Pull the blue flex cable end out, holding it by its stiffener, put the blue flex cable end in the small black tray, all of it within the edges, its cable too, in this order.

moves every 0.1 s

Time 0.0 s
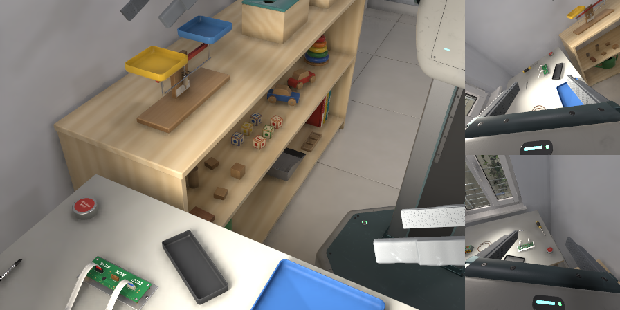C539 R460585448439546436438522575128e504559576 L546607344416542533551543575128e667632337

R502499500500500500487 L501499500
R503505497500499500500
R504514491499498500480
R505527483499496500500
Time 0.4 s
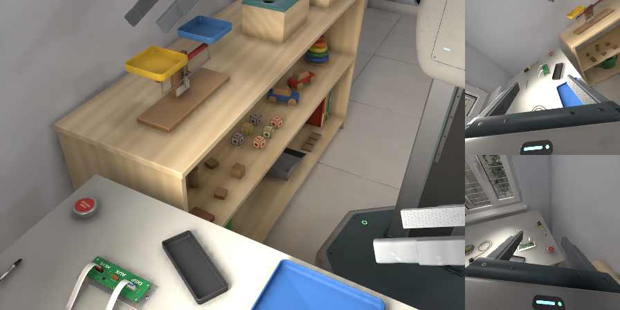C539 R461588446440546434437523574103e504559576 L546607344416542533551543575128e667632337

R507536475499494501488
R508544468500493501500
R510548463501492501487
R510549459502492500500
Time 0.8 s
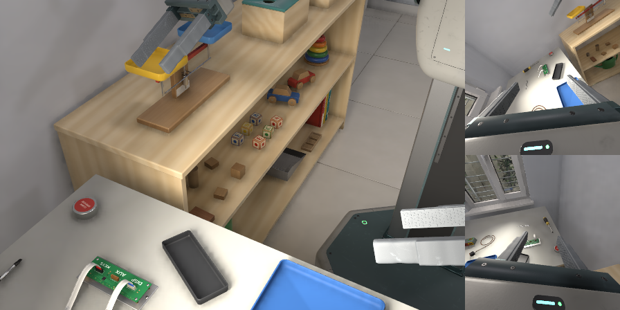C539 R463603435445545430430522568078e496565568 L546607344416542533551543575128e667632337

R510548456503492499488
R510547454506492499500 L502499501
R509547453508492499487
R507546452511492498500
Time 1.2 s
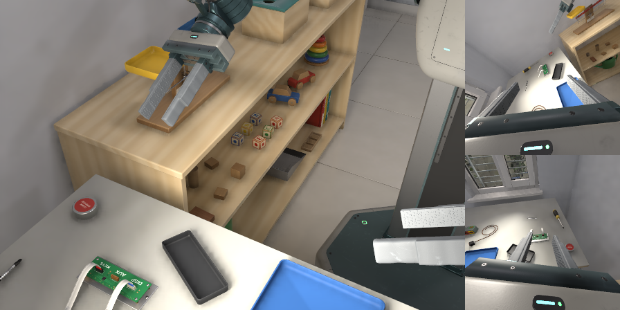C539 R465621418453551428424518563053e485580553 L546607344416542533551543575128e667632337

R505545452513492497488e476540440
R503544452516492496500
R501544452518492496487
R498544454519492495500
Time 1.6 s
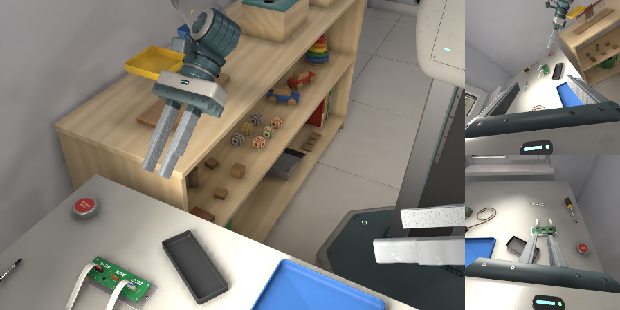C539 R466635403461565434420512558028e477593531 L546607344416542533551543575128e667632337

R496542456520493494500
R494540460521493494500
R493538464521494494500
R492534469519495494500
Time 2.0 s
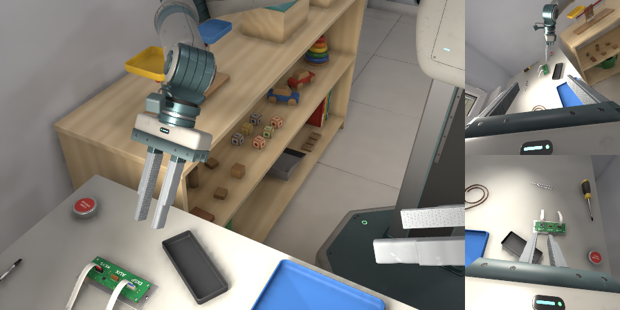C539 R463652387474584452415503552028e473599507 L546607344416542533551543575128e667632337

R492529475516496495500
R494522482512497496500
R495515488508497498500
R497508494505498499500
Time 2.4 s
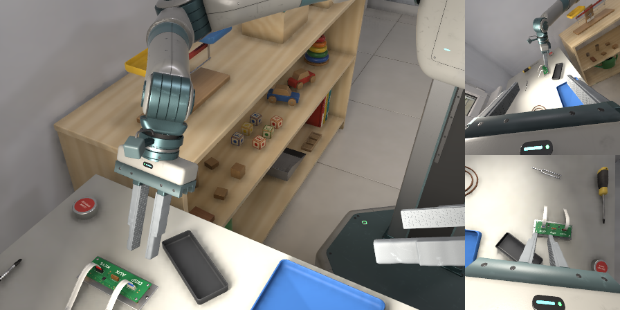C539 R460660380480591464413500549028e474601491 L546607344416542533551543575128e667632337

R499503498
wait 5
R501498501
hold
hold
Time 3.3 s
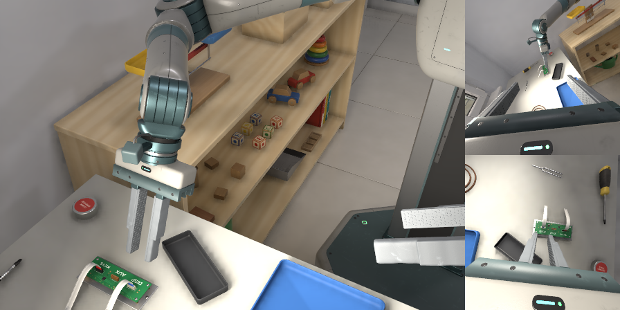C539 R460661380480591465413500549028e474601489 L546607344416542533551543575128e667632337

hold
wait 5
R497504495500500500497
R494510488
R492515484500501499497
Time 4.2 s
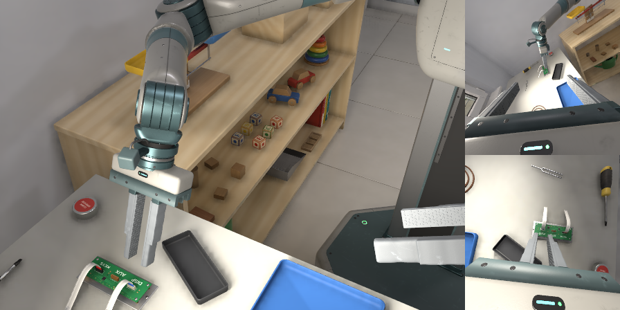C539 R458663378480592465413500549022e474601488 L546607344416542533551543575128e667632337

R492517483
R493516485
R494514489
R497510493
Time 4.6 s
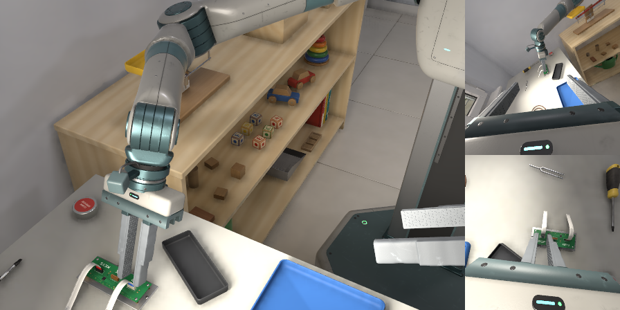C539 R456669373481592465413501549022e476604482 L546607344416542533551543575128e667632337

R498506496
R500503498
hold
hold
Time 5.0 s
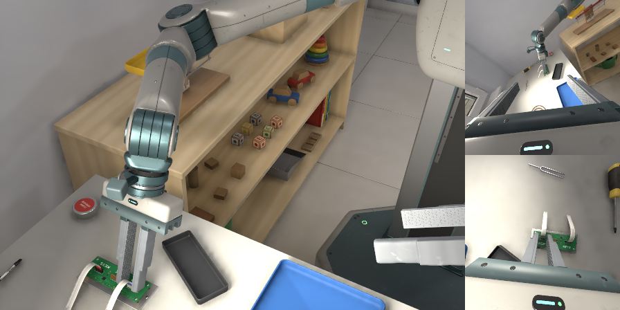C539 R455670372481592465413500549022e477605480 L546607344416542533551543575128e667632337

R501498500500500501497
hold
hold
R501499501500500500497
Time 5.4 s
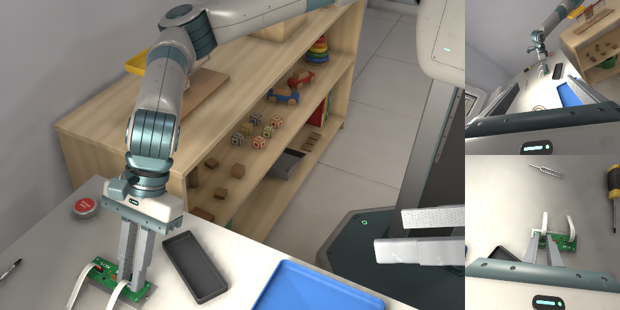C539 R455670372480592465413500549016e477605480 L546607344416542533551543575128e667632337

hold
R501499501500500500497
hold
R501498501500500500497
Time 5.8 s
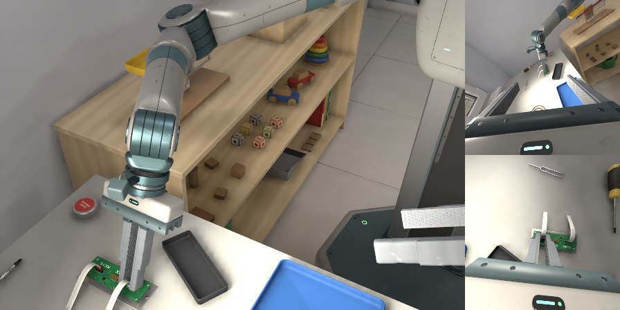C539 R455670372480592465413500549011e477605480 L546607344416542533551543575128e667632337

hold
R501498500499500500497
hold
hold
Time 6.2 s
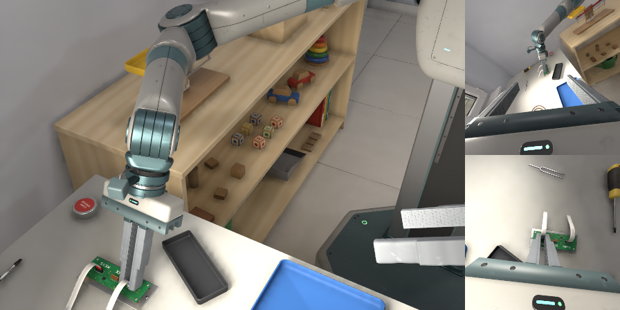C539 R455670372480591465413500549010e477605481 L546607344416542533551543575128e667632337

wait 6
R501495500500500500500
R501491500
R501487500
R501482500
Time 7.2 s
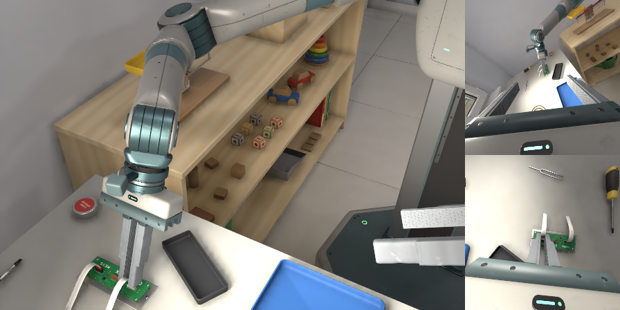C539 R455667372480591465413500549010e476604481 L546607344416542533551543575128e667632337

R501477500
R501472500500501500500
R501468501500506500500
R501470502500512500500
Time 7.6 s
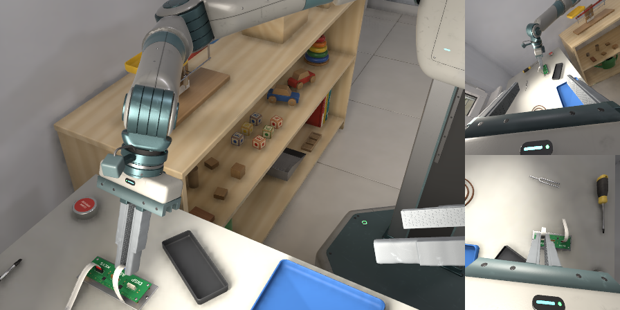C539 R455658372479591465415500553010e475601480 L546607344416542533551543575128e667632337

R503474503500518500500
R504478503500521500500
R506482504501523499500
R506484505501523499500
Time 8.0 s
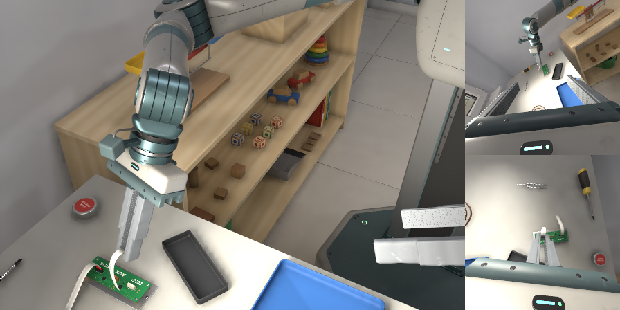C539 R456652372472592471428501570010e475598477 L546607344416542533551543575128e667632337

R507486507500523500500
R508488508500523500500
R509490508500523500500e503495484
R509491508501523500500
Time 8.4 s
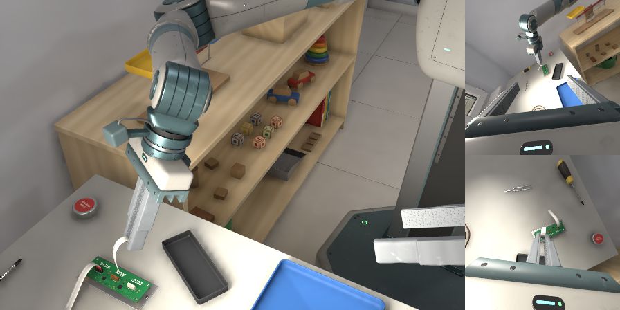C539 R459647375465592481454501589010e476597473 L546607344416542533551543575128e667632337

R509492508501523500500
R510493509500523500500
R510494509500523499500
R510495509500523499500
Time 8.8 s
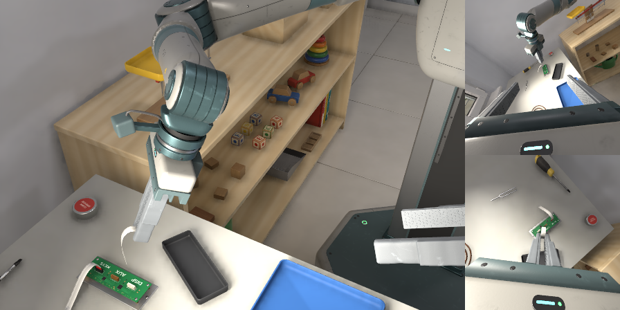C539 R462645378462592491480501598010e477596468 L546607344416542533551543575128e667632337

R511496509501523499500
R510497510501523500500e505497484
R511498509501523500500e503487485
R510498509500523500500e501480487
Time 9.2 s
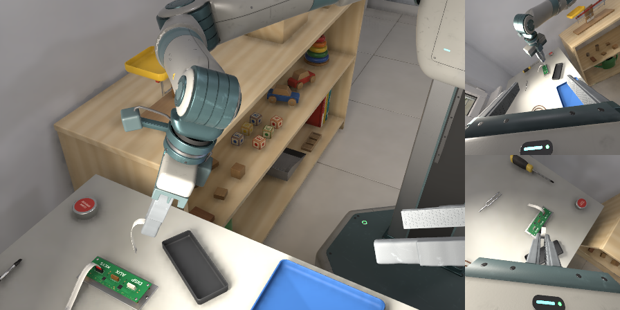C539 R466645381461592502508501600010e479595463 L546607344416542533551543575128e667632337

R511498510500523500500e501477487
R511499510500523500500e501477489
R511500510500523499500e502478488
R511501509500523499500e503478487
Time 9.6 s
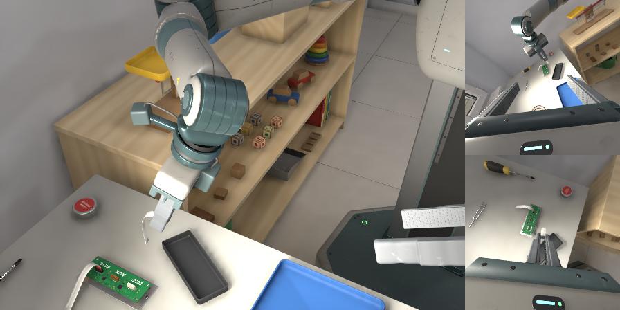C539 R469645384464592513536501593010e479587460 L546607344416542533551543575128e667632337

R511502510500523499500e503477488
R512503510500523499500e503477489
R512504510500523499500e504478488
R512505510500523499500e504480489
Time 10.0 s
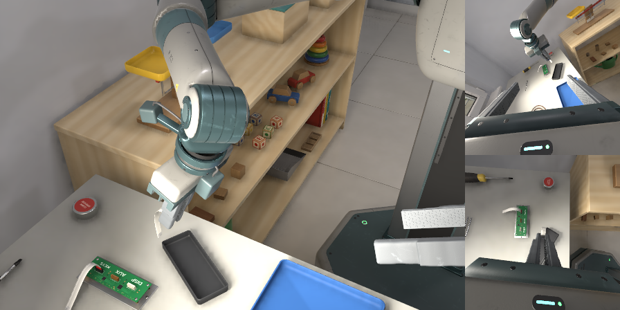C539 R473646387470593522561501580010e479579457 L546607344416542533551543575128e667633337

R512506510500523499500e504489491
R511509511500522499500e503500493
R510510509500520499500e503502493
R509511507501518500500e504500492
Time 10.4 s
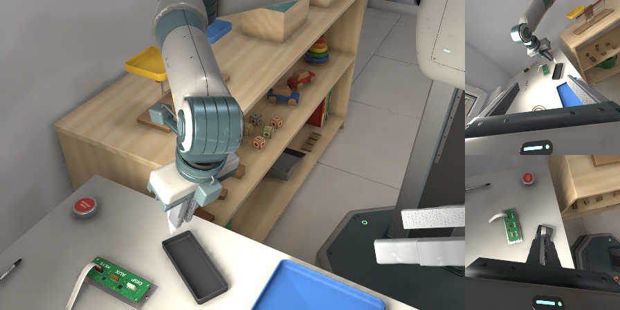C539 R477650390477593530579500561010e480576455 L546607344416542533551543575128e667633337

R506510505500514500500e503498492
R504509503500510500500e503504495
R502506502500506500500e502503496
Re502504497
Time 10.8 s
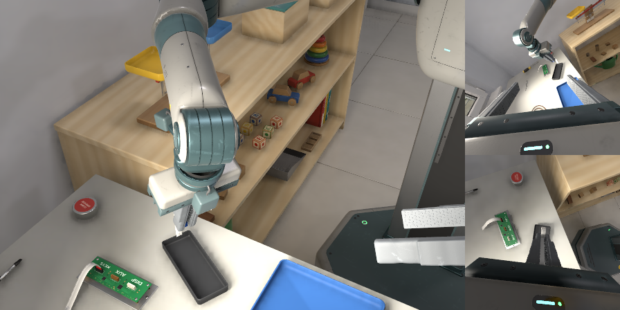C539 R478653391481593532586500551010e481576453 L546607344416542533551543575128e667632337

hold
hold
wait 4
R500500502
hold
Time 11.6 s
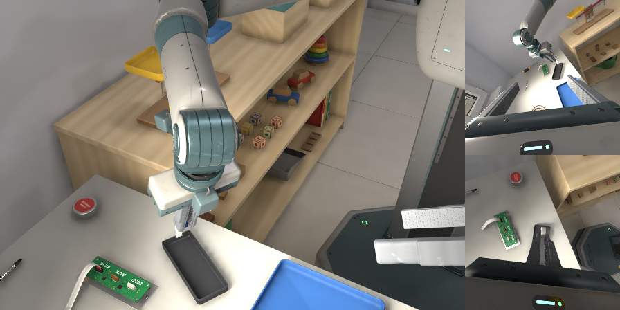C539 R478653391481593533586500551010e481576453 L546607344416542533551543575128e667632337

hold
R501499501
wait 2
R503507497499500499500
R506515492498500499500
R510524485497500498500
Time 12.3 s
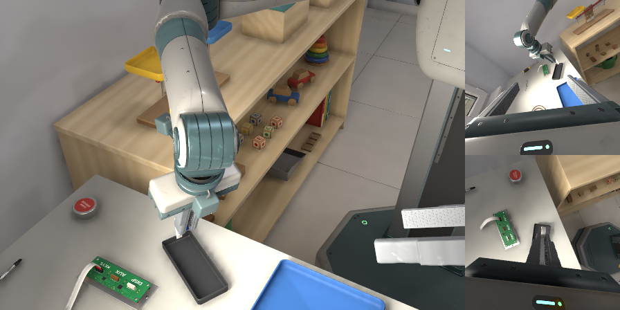C539 R479656390482593532586500551010e481578453 L546607344416542533551543575128e667632337

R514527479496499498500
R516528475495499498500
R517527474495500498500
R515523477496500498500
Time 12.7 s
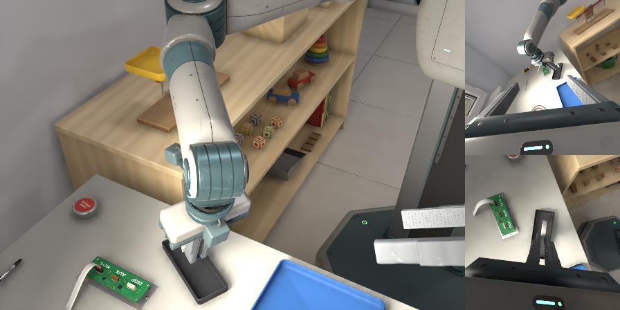C539 R483666382484595527586500551010e485584447 L546607344416542533551543575128e667632337

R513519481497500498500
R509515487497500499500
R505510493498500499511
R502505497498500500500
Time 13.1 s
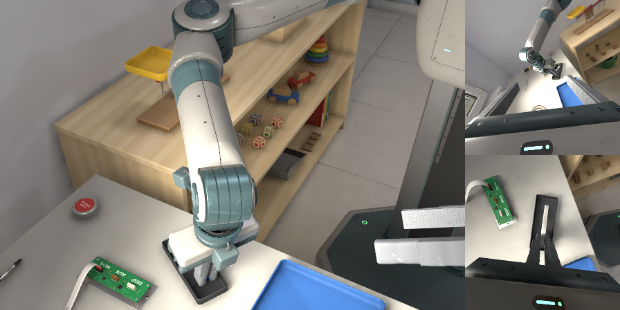C539 R487672377486596525586500551015e487588443 L546607344416542533551543575128e667632337

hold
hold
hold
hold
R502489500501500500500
